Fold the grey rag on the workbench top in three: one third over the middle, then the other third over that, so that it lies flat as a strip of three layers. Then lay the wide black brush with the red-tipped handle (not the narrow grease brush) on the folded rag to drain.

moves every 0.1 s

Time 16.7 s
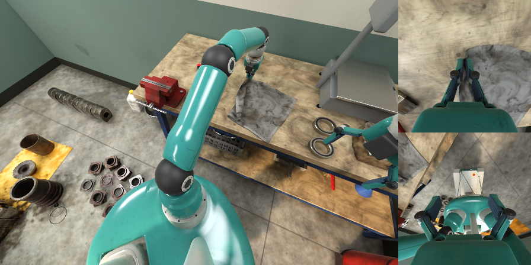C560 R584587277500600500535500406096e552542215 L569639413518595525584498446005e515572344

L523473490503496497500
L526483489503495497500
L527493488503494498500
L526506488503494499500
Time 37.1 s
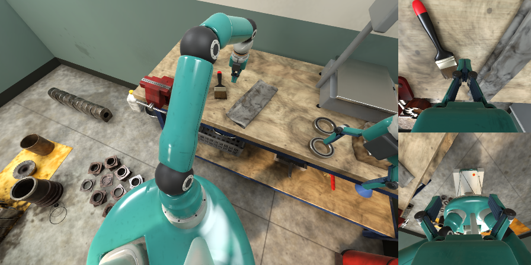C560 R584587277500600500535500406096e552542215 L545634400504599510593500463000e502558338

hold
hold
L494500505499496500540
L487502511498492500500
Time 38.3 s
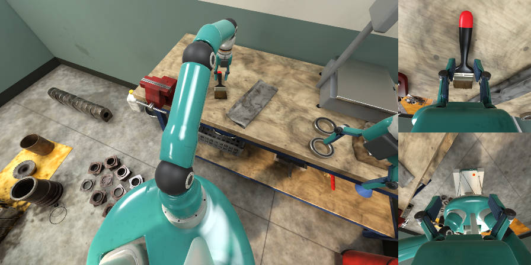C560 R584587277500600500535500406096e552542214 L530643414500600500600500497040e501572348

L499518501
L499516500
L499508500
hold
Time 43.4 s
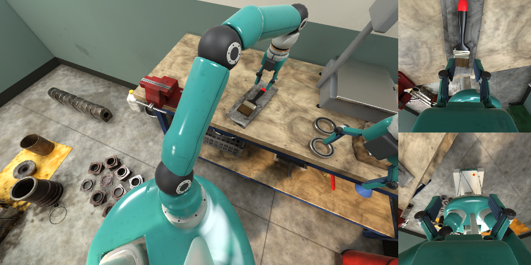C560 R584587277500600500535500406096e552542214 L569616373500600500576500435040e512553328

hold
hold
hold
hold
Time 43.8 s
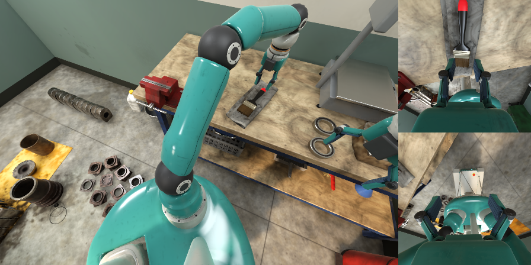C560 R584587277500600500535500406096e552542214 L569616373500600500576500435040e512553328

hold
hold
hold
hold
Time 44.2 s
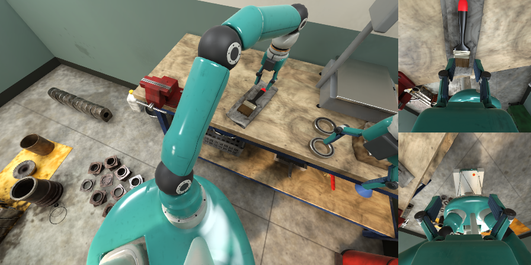C560 R584587277500600500535500406096e552542214 L569616373500600500576500435040e512553328

done
